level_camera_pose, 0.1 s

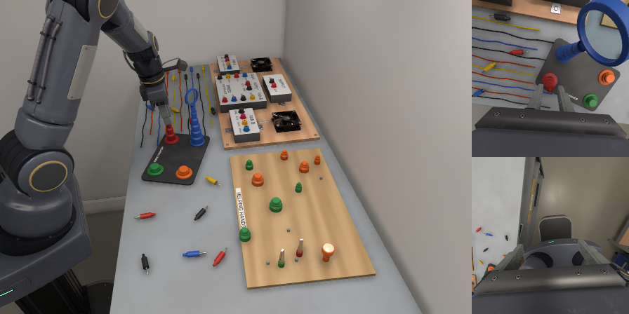R -434 347 241, 0 100 0, -90 0 -44, 110. L -223 574 873, 13 99 3, 21 0 -98, 28. Base. Camera 671, -2 64 76, 100 3 0
R392587310500600500410500456110 L444644468513599503521500402028 B500500500

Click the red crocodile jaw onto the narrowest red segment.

R391587310500600500410500456110 L446636465514599503520500402028
